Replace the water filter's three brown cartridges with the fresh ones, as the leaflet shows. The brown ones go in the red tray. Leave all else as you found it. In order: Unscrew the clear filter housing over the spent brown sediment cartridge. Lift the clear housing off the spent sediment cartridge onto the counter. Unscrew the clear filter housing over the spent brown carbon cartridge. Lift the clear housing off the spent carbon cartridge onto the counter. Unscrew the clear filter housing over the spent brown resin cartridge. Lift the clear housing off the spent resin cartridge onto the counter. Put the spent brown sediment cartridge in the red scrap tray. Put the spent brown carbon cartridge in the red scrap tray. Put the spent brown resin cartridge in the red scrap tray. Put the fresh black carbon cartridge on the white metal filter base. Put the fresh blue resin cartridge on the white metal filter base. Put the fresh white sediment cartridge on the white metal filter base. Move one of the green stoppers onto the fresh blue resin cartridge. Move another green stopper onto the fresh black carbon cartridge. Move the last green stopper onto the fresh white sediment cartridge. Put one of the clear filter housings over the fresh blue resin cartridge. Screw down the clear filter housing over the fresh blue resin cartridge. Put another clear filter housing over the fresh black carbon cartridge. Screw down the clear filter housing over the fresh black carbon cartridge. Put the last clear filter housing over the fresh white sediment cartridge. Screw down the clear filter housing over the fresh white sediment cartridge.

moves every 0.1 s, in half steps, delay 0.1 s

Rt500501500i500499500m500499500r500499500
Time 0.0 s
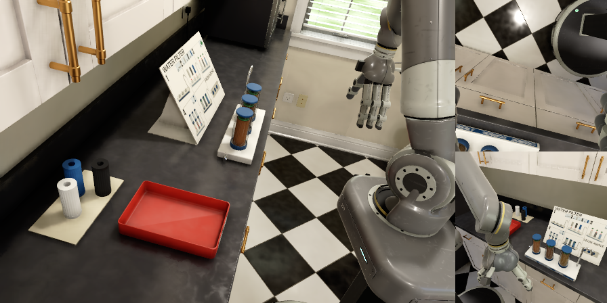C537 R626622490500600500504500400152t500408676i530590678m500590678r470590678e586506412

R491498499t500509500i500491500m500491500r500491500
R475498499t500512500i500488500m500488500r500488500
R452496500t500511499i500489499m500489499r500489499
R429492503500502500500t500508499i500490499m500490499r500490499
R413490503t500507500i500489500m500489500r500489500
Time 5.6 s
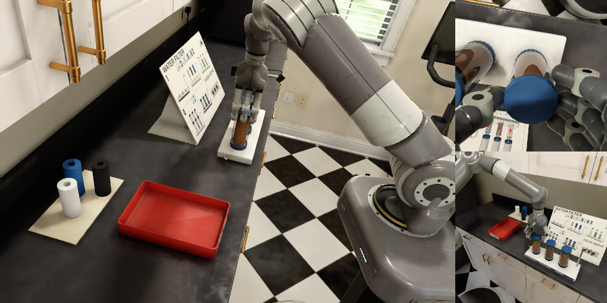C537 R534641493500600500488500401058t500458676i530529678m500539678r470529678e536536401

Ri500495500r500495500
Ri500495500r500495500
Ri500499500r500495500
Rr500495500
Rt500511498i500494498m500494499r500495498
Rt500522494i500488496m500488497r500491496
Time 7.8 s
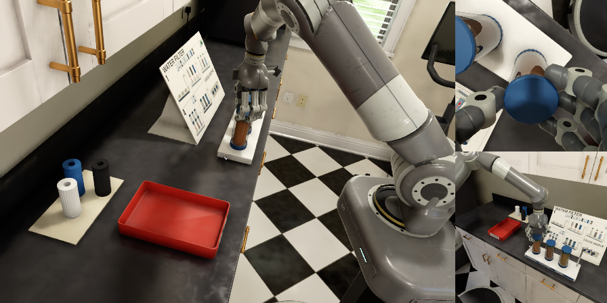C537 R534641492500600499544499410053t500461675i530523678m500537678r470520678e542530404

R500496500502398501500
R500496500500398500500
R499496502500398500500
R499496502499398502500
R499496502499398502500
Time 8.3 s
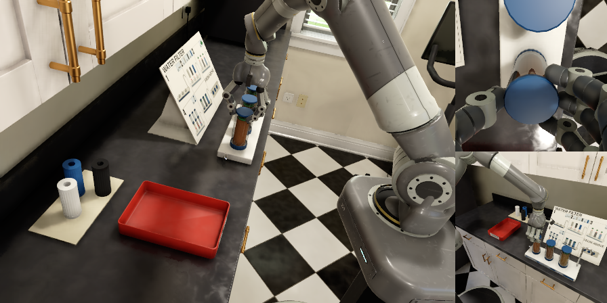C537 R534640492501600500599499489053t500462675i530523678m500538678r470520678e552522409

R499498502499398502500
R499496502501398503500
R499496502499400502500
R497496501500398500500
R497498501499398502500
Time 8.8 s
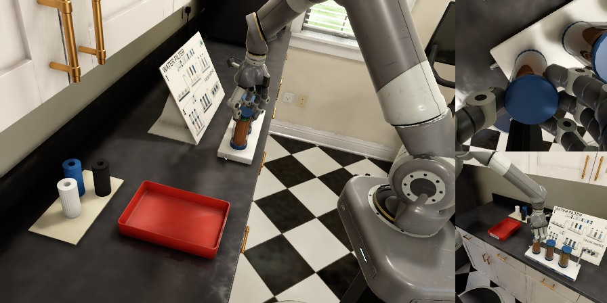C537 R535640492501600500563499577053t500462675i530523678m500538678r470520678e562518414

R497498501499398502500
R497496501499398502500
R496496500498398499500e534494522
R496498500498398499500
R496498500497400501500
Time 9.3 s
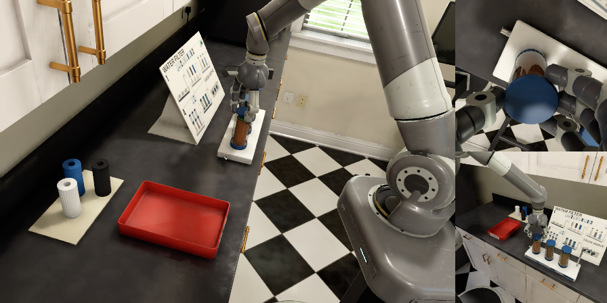C537 R535640493501600501469500595053t500461675i530523678m500537678r470520678e570516419

R497496498500400500500
R497496498500398500500
R497498498498398499500
R498498499498398499500
R499498497498398499500
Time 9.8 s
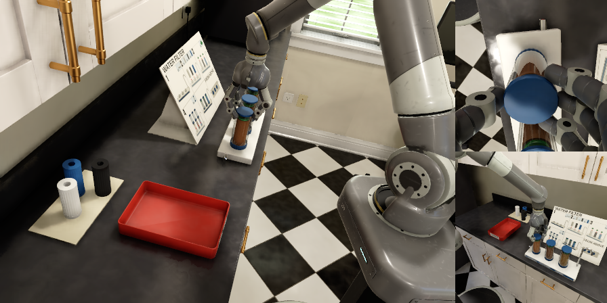C537 R534640493500600501403500526053t500461675i530523678m500537678r470520678e578515423

R499498497498398499500
R499498497500398500500
R499498497500398500500
R499498497501398498500
R499498497501398498500
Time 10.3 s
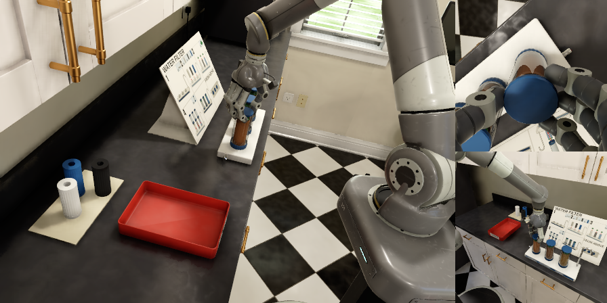C537 R534640493500600500426500433053t500461675i530523678m500537678r470520678e584516428

R501498498500402500500t500522494i500487496m500488498r500491497
R501498498500420500500t500507499i500496499m500496500r500497499
R500498500500440500500t500499500i500501500m500501500r500501500
R500498500500466500500t500498500i500502500m500502500r500502500
Rt500497500i500503500m500503500r500503500
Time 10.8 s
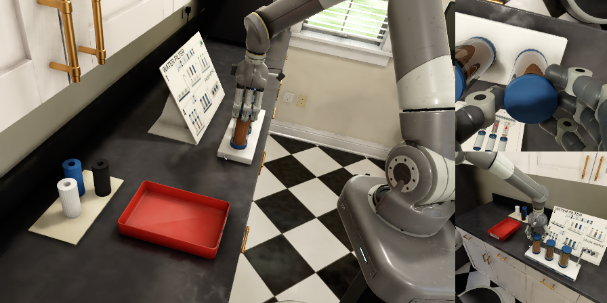C537 R534640493500600500500500400055t500460676i530524679m500538678r470521678e589517431

Rt500496500i500504500m500504500r500504500
Rt500490500i500516500m500509500r500520500
Rt500493500i500519499m500507500r500525499
Rt500497500m500502500r500520500
R500500500500504500500t500502500i500507499m500497500r500508500
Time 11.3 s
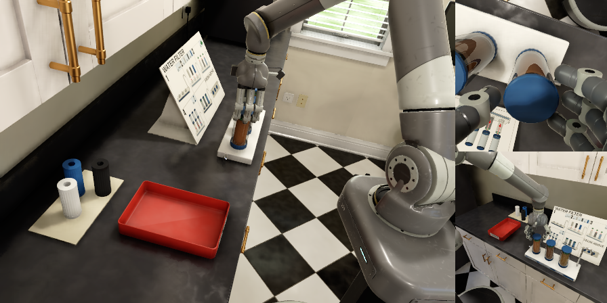C537 R534640493500600500504500400070t500453676i530537679m500546678r470536678e590517431

R500500500500526500500i500501500r500500501
R500500500500554500500r500498500
R501500498500578500500
R501500498501594498500
R500500500501600498500
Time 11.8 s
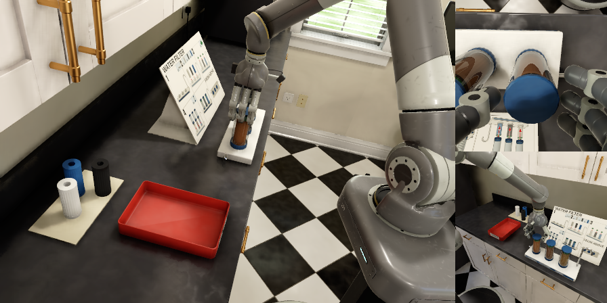C537 R534640493500600500466500406066t500454676i530544678m500544678r470544678e587516429

R500500500500602500500
R500500500500602500500
R500498500500602500500
R498498499500602500500
R501500498500602500500e482498487
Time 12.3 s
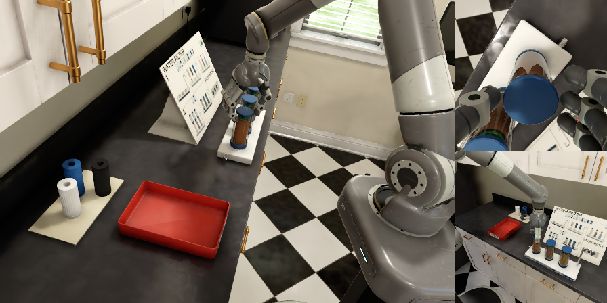C537 R534640493500600500403500477066t500454676i530543678m500543678r470543678e580515425

R501502498500602500500
R500500500500602500500
R500500500500600500500
R500500500500600500500
R500500500500602500500
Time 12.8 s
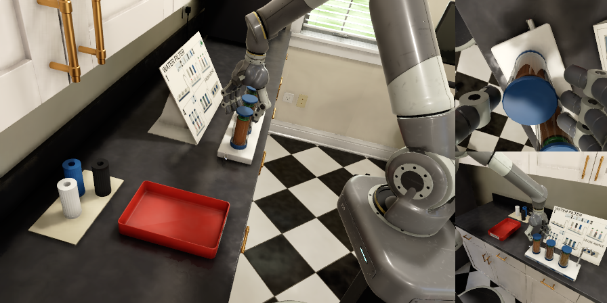C537 R534640493500600500428500569066t500454676i530543678m500543678r470543678e574515421

R500500500500602500500
R501500498501602498500
R501500498501602498500
R498502499500600500500
R500502500500600500500
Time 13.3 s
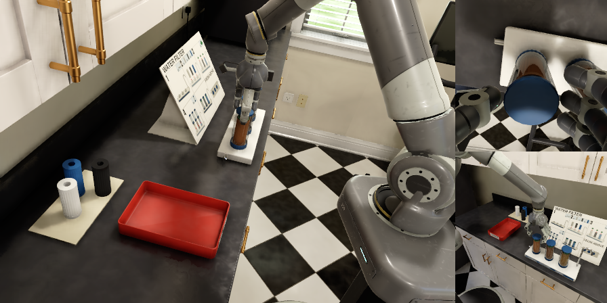C537 R534640492500600500519500598066t500454676i530543678m500543678r470543678e566517416

R500500500502602501500
R500500500502602501500e477508484
R500500500500600500500
R500500500500600500500
R500500500500602500500
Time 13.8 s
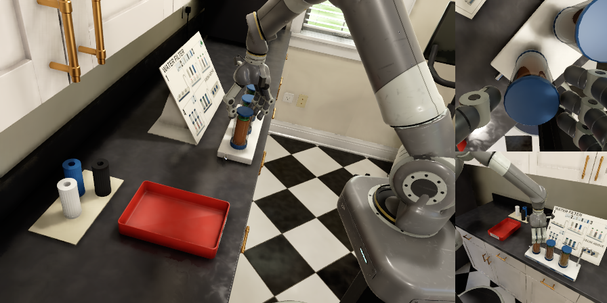C537 R534640493500600500593500538066t500454676i530543678m500543678r470543678e558519412

R500500500500602500500
R500500500501602498500
R500502500500602500500
R498502499500600500500
R500500500500600500500
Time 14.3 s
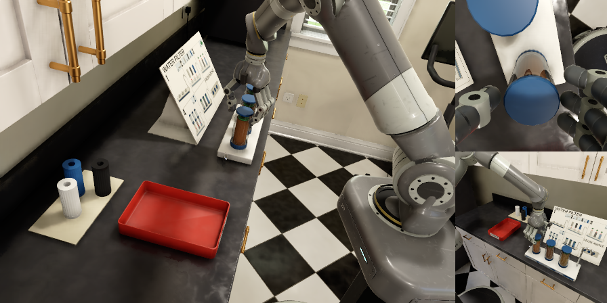C537 R534640493500600500575500434066t500454676i530543678m500543678r470543678e545527405

R500500500500602500500
R500502500500598500500t500504500i500496500m500496500r500496500e465532485
R500502500500580500500t500511500i500489500m500489500r500489500
R500500500500560500500t500507499i500496499m500496499r500496499
R500500500500532500500t500502500i500498500m500497500r500498500
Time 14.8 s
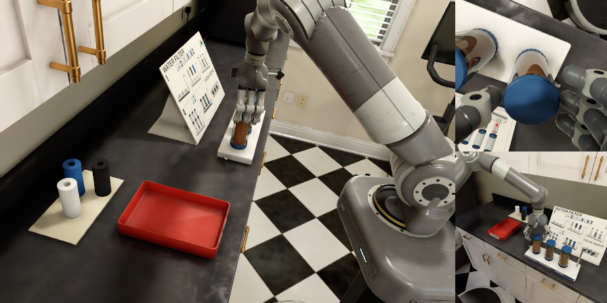C537 R534640493500600500497500400057t500459676i530538678m500539679r470538678e536535400

R500500500t500502499i500499500m500498499r500499500
R501500498500500500500t500514497i500493499m500491498r500493499
Rt500525493i500487497m500486497r500487497
Rt500530491i500485497m500483497r500485497
R501498498498490499500m500482497
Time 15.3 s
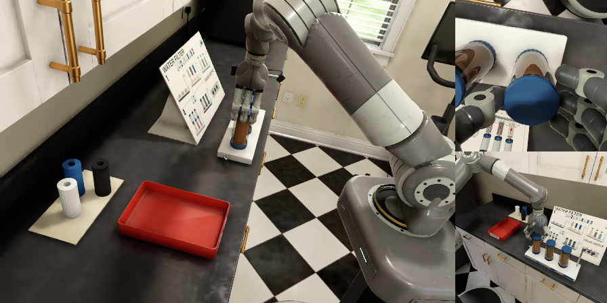C537 R534640493500600500488500401054t500461675i530531677m500539678r470531677e536535400

R500498496498476499500i500493499m500479496r500493499
R500498496500442500500t500523493i500495499m500479496r500498500
R501498494502410501500t500520494i500496499m500482496r500499500
R501498494500396500500t500518496i500498500m500485498r500501501
R502498497500394500500t500516496m500484497
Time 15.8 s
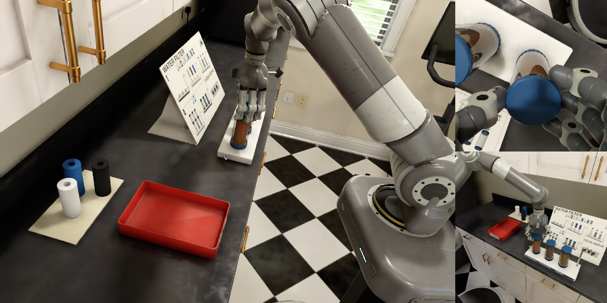C537 R534640493500600500539500408053t500463675i530527676m500540678r470524676e543529404

R502498497500394500500t500515496i500499500r500502500
R504498498502392501500t500514497m500484497
R504498498502392501500t500513497i500499500m500485497r500502500
R503498499500394500500
R503498499500394500500
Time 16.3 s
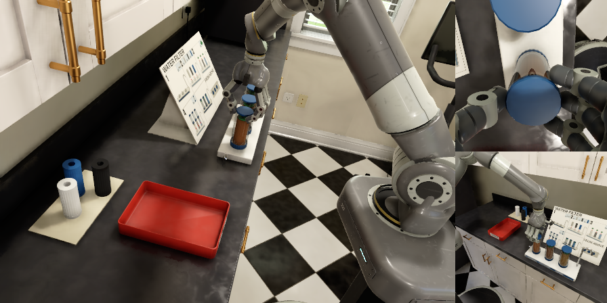C537 R534640492500600500597500476054t500463675i530527677m500540678r470526676e551523408

R503498502500394500500i500499500
R503498502499394502500
R501498503499394502500
R501498503500394500500
R501498503502394501500e538488522
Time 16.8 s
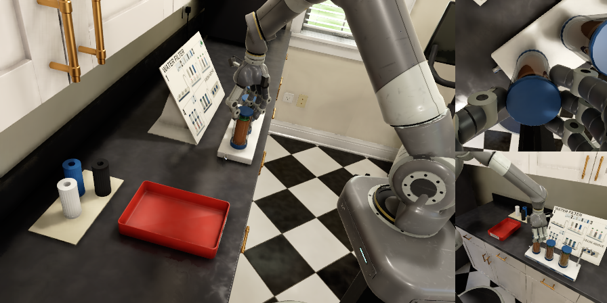C537 R534640492500600500571500571054t500463675i530528677m500540678r470527676e561518413

R500498504499394502500
R500498504499396502500
R498498503500394500500
R498498503500394500500
R495498504499396502500
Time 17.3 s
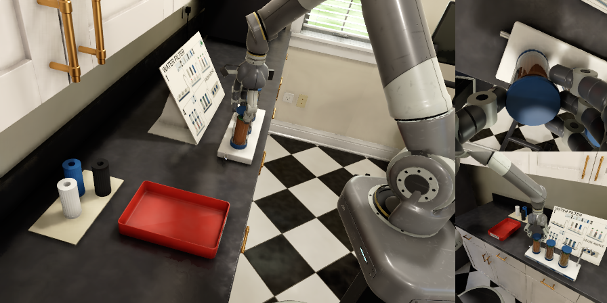C537 R535640492501600500477500597054t500463676i530527677m500540678r470527676e570516418

R496498502499396502500
R495498501500394500500
R495498501500394500500
R495498501500394500500
R496500500500394500500
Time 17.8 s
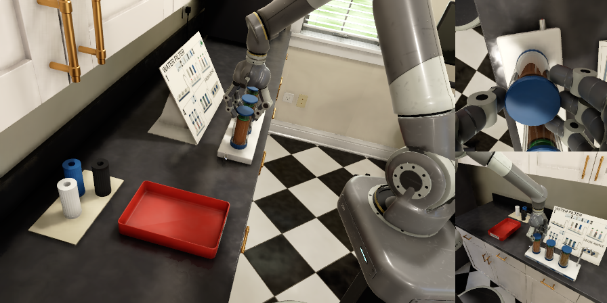C537 R535640493500600500405500531054t500463676i530527677m500540678r470527676e577515423

R494498499500394500500
R495498497498394499500
R495500497498394499500
R496500495500394500500
R498498496500394500500
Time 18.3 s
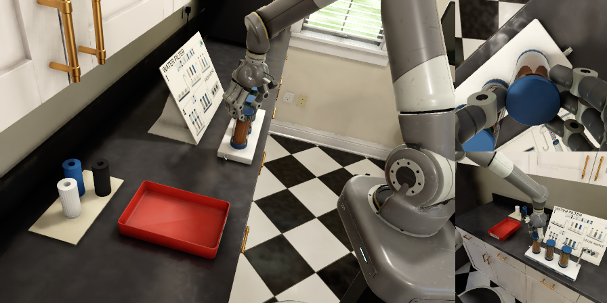C537 R535640493500600500431500427054t500463676i530527677m500540678r470527676e585516428

R498498496500398500500t500510498m500490499
R498500496500416500500t500503500m500496500
R499500495500438500500t500499500i500501500m500501500r500501500e520504514
R500500496498466499500t500498500i500502500m500502500r500502500
R499500497t500497500i500504500m500504500r500504500
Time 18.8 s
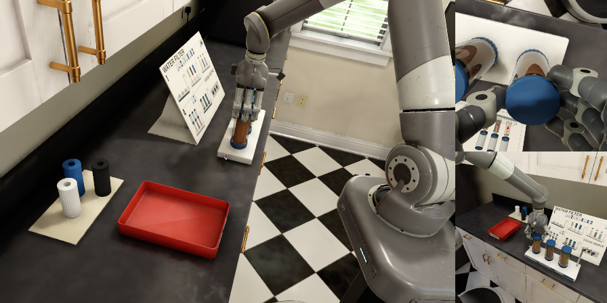C537 R534640493500600501499501400056t500461676i530527677m500540678r470527676e590517431

R499500497500498500500t500497500i500505500m500505500r500505500
R499500497t500493500i500513501m500505500r500512501
Rt500493500m500501500r500512502
Rt500495500i500509501m500498500
R500500500500506500500t500499500
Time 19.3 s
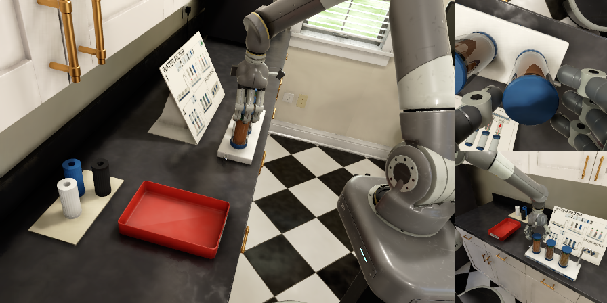C537 R534640492500600500504500400067t500455676i530538678m500545678r470538677e590517431

R500500500500528500500t500501500i500502500r500502500
R500500500500552500500
R500500500500576500500
R500500500500594500500t500501500i500501500
R500500500500600500500
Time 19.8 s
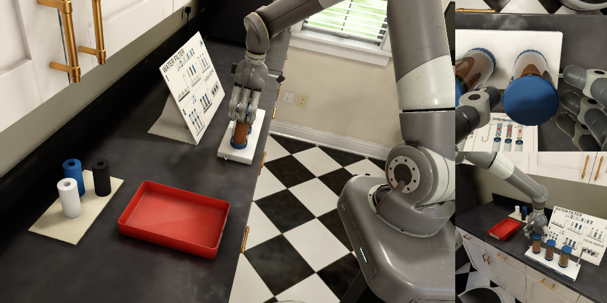C537 R534640493500600500466500406066t500454676i530542678m500543678r470543678e588516430

R500498500500602500500
R500498500500602500500
R500500500500602500500
R501500498500602500500
R499500497500602500500
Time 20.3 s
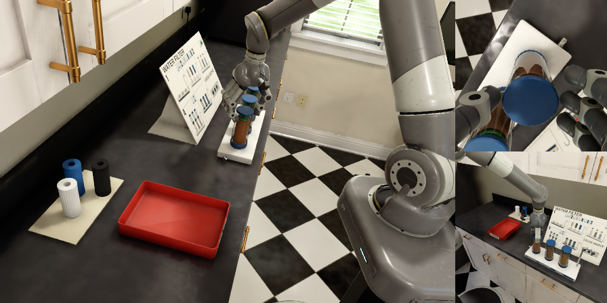C537 R534640493500600500403500477066t500454676i530543678m500543678r470543678e581515425

R498500499500602500500
R500500500500600500500
R500500500500602500500
R500500500500602500500
R500500500500600500500
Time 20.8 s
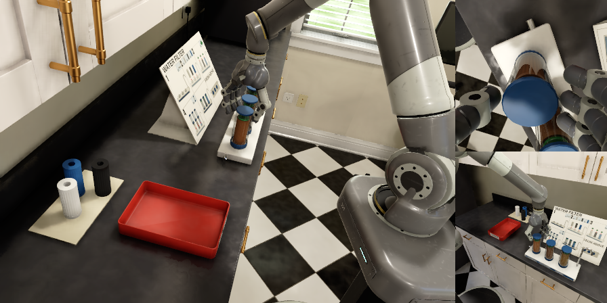C537 R534640493500600500428500569066t500454676i530543678m500543678r470543678e574515421

R501500498500600500500
R501500498500602500500
R500500500500602500500e477504487
R500500500501602498500
R500500500501602498500
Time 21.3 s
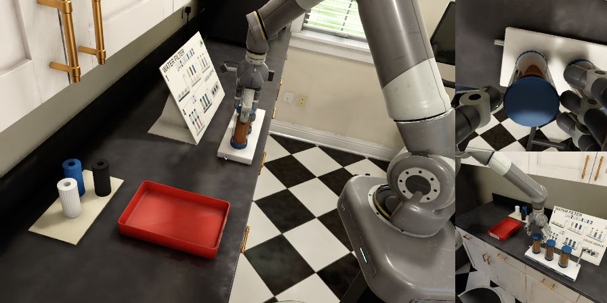C537 R534640493500600500519500598066t500454676i530543678m500543678r470543678e567516417

R498500499500600500500
R500500500500600500500
R500500500500602500500
R500500500502602501500
R500500500500600500500
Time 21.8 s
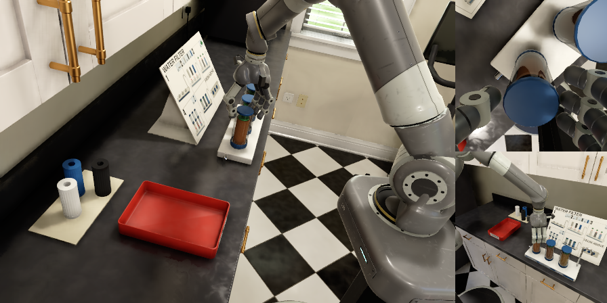C537 R534640493500600500593500537066t500454676i530543678m500543678r470543678e558519412

R500500500500600500500
R500502500501602498500
R499502497501602498500e467522481
R498500499500602500500
R502500501500600500500
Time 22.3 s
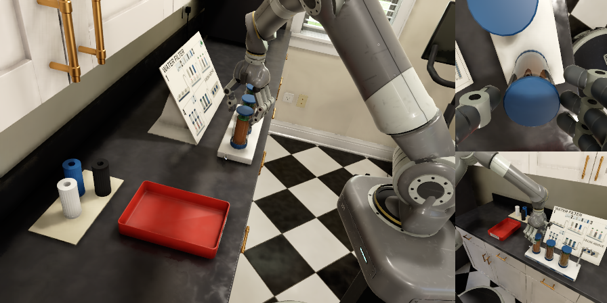C537 R534640492500600500582500442066t500454676i530543678m500543678r470543678e548525406

R500500500500600500500
R498500499500598500500t500504500i500496500m500495500r500496500
R500500500500582500500t500507500i500494500m500494500r500495500
R502500501500560500500t500508499i500496500m500496499r500496500
R502502501500532500500t500503500i500497500m500497500r500497500
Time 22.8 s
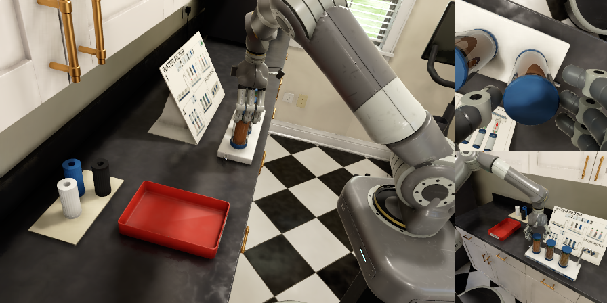C537 R534640493500600500503500400060t500457676i530540678m500540679r470540678e538533401

Ri500495500m500499500r500495500
R499500497t500499500m500499500r500495500
Ri500495500r500495500
Rt500511498i500497499m500494499r500496499
Rt500523495i500492498m500488498r500492498
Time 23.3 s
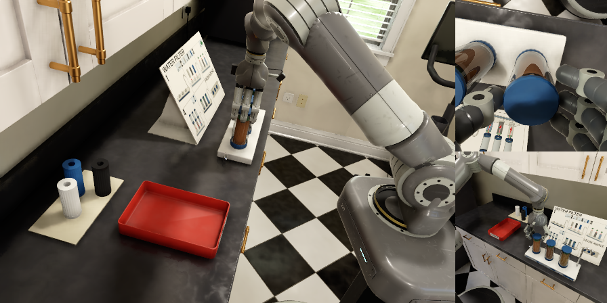C537 R534640493500600500488500401058t500458676i530534678m500539678r470534678e536535400

Rt500531490i500488496m500484496r500488496
R499502497t500528491i500490497m500484496r500490497
Rt500526492i500492499m500480496r500492499
Rt500522494i500494499r500497500
Rt500520495i500495500m500481497r500498501
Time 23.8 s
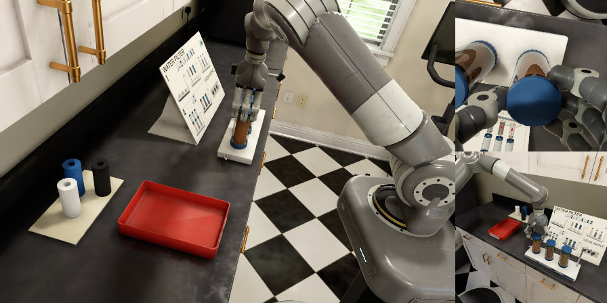C537 R534640493500600500488500401053t500463675i530527676m500540678r470525676e536535401

Rt500518496i500497500m500486498r500500501
R499502495500496500500t500515496i500499500m500487498r500502500
R499502495500486500500t500514497m500488498r500502500
R499502495500460500500t500513497i500501500m500489498r500502500
R500502496500424500500t500512497m500487498
R500502496500400500500
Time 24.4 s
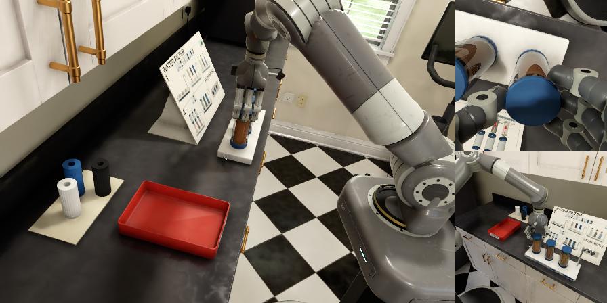C537 R534640493500600500503500400054t500463676i530528677m500540678r470526676e538534401

R500502496500394500500i500499500
R500500496500394500500t500520495i500495499m500483497r500497499
R502500497500394500500t500529491i500491498m500478496r500492498
R502502497500394500500t500529490i500491497m500478495e544470523
R504502498500394500500t500530490i500490497m500476495r500492498
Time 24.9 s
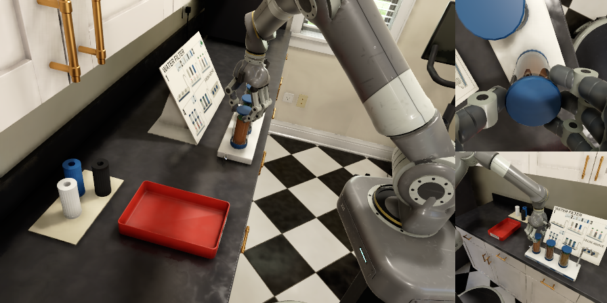C537 R534640493500600500585500448053t500463676i530527677m500540678r470525676e548525406

R503500499500394500500r500493498
R503500499500394500500
R503500502500394500500
R503500502499394502500
R502500504499394502500
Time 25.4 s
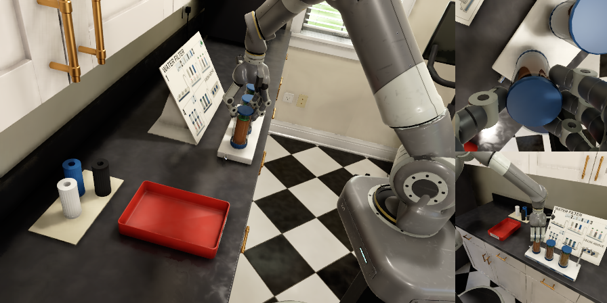C537 R534640492501600500589499546052t500464675i530527676m500540678r470524676e559519412

R502500504500394500500
R500500504500394500500
R500500504499396502500
R499500506499396502500
R497500505500394500500
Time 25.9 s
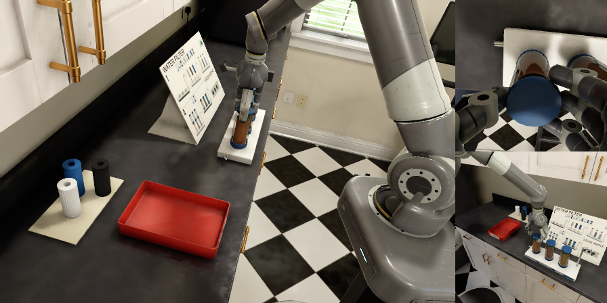C537 R534640492500600500507500600052t500464675i530527676m500540678r470524676e568516417

R497500505500394500500
R495500504499394502500
R495500504499394502500
R494498503500394500500
R493498500500394500500
